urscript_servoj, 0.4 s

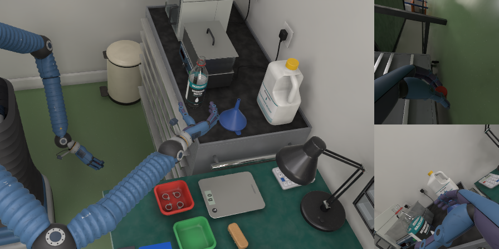R joints 84 59 -82 98 -120 -4 -69, 876 -224 974, 23 97 0, 97 -23 0, 100, tips 15 -16 141, 23 99 143, 6 99 142, -10 100 137. L joints 51 34 -119 82 -54 -44 82, 537 166 177, 62 16 -77, -40 91 -13, 36, tips 14 -17 145, 23 -69 142, 6 -69 142, -10 -63 138. Torso joints 235. Camera 411 -1234 2100, 27 61 -74, 95 -28 12
servoj([1.4700, 1.0331, -1.4361, 1.7095, -2.0868, -0.0698, -1.1974]) # right
rq_move(35) # right
set_thumb([0.015, -0.016, 0.141]) # right
set_index([0.023, 0.099, 0.143]) # right
set_middle([0.006, 0.099, 0.142]) # right
set_ring([-0.010, 0.100, 0.137]) # right
servoj([0.8916, 0.5953, -2.0763, 1.4390, -0.9371, -0.7761, 1.4324]) # left
rq_move(175) # left
set_thumb([0.014, -0.017, 0.145]) # left
set_index([0.023, -0.069, 0.142]) # left
set_middle([0.006, -0.069, 0.142]) # left
set_ring([-0.010, -0.063, 0.138]) # left
set_torso([0.235])

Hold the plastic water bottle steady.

servoj([1.4676, 1.0325, -1.4363, 1.7083, -2.0869, -0.0711, -1.1980]) # right
set_thumb([0.015, -0.016, 0.142]) # right
set_middle([0.006, 0.100, 0.142]) # right
servoj([0.9467, 0.7048, -2.0055, 1.6795, -0.8284, -0.8545, 1.4491]) # left
rq_move(208) # left
set_thumb([0.014, -0.021, 0.145]) # left
set_index([0.022, -0.065, 0.141]) # left
set_middle([0.006, -0.066, 0.141]) # left
set_torso([0.236])
